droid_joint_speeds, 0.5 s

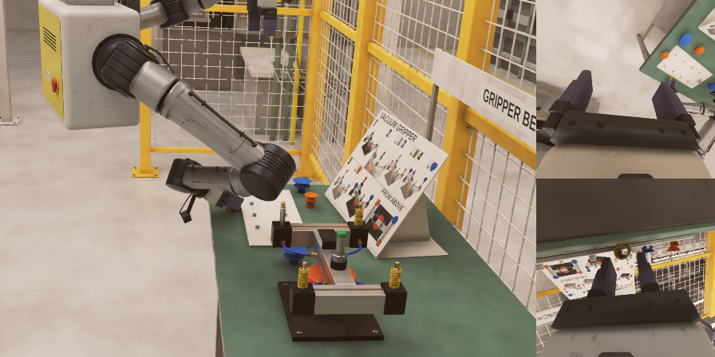R joints 54 35 -120 129 -22 -98 -69, 353 -127 28, 86 2 -51, -3 100 0, 34. L joints 96 35 -69 78 89 -115 43, 596 245 428, 0 0 -100, 0 -100 0, 94. Torso joints 368. Camera -401 -1733 740, 44 83 -34, 89 -45 6

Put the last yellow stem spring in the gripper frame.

[-0.03, -0.02, -0.01, -0.06, -0.03, 0.02, 0.02, 0.64, 0.00, 0.00, 0.00, 0.00, 0.00, 0.00, 0.00, 0.00, 0.000]
